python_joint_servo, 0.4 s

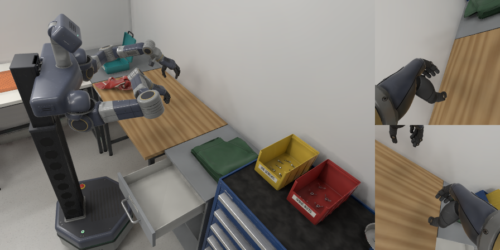R joints 16 108 -92 105 65 -75 89, 471 40 1033, 8 8 -99, 99 14 9, 58, tips 15 11 124, 21 83 126, 4 83 126, -13 83 122, -28 85 110. L joints 54 86 -70 89 66 -69 4, 604 273 1054, 18 20 -96, -91 42 -8, 57, tips 15 -11 124, 21 -83 125, 4 -83 125, -13 -83 122, -28 -85 110. Torso joints 554. Base. Camera 184 -1135 1857, 29 72 -63, 95 -32 8
right.servo_j([0.271, 1.882, -1.603, 1.828, 1.126, -1.317, 1.553])
right.gripper.move(0.058)
right.move_thumb(0.015, 0.011, 0.124)
right.move_index(0.021, 0.083, 0.126)
right.move_middle(0.004, 0.083, 0.126)
right.move_ring(-0.013, 0.083, 0.122)
right.move_little(-0.028, 0.085, 0.110)
left.servo_j([0.944, 1.505, -1.229, 1.551, 1.158, -1.210, 0.076])
left.gripper.move(0.057)
left.move_thumb(0.015, -0.011, 0.124)
left.move_index(0.021, -0.083, 0.125)
left.move_middle(0.004, -0.083, 0.125)
left.move_ring(-0.013, -0.083, 0.122)
left.move_little(-0.028, -0.085, 0.110)
torso.move(0.554)
base.move(0.000, 0.000, 0.000)

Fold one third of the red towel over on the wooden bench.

right.servo_j([0.272, 1.883, -1.602, 1.829, 1.126, -1.317, 1.554])
right.move_thumb(0.015, 0.010, 0.125)
right.move_index(0.021, 0.084, 0.125)
left.move_index(0.021, -0.082, 0.125)
base.move(-0.029, 0.113, 0.101)
